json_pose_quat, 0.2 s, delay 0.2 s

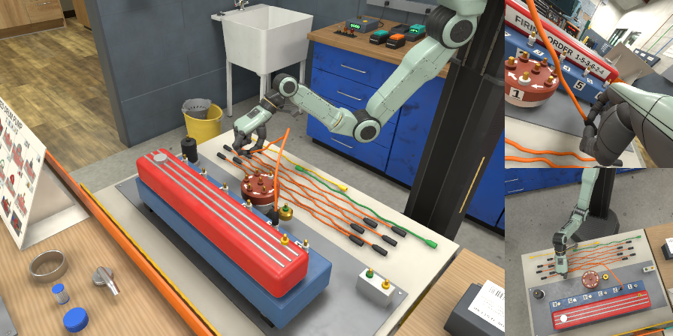R 739 -15 907, 14 7 -99, 96 22 15, 2, tips 21 40 128, 24 70 131, 8 53 76, -13 51 68. Base. Camera 982 1008 1618, -20 -78 -59, -97 25 -1
{"arm": {"position": [0.739, -0.015, 0.907], "rotation": [0.034, 0.622, 0.779, 0.072], "gripper": 0.002, "thumb": [0.021, 0.040, 0.128], "index": [0.024, 0.070, 0.131], "middle": [0.008, 0.053, 0.076], "ring": [-0.013, 0.051, 0.068]}, "base": [0.000, 0.000, 0.000]}

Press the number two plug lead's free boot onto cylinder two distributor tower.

{"arm": {"position": [0.733, 0.026, 0.954], "rotation": [-0.117, 0.695, 0.667, 0.240], "gripper": 0.000, "thumb": [0.025, 0.057, 0.119], "index": [0.028, 0.053, 0.120], "middle": [0.008, 0.054, 0.074], "ring": [-0.014, 0.052, 0.067]}}
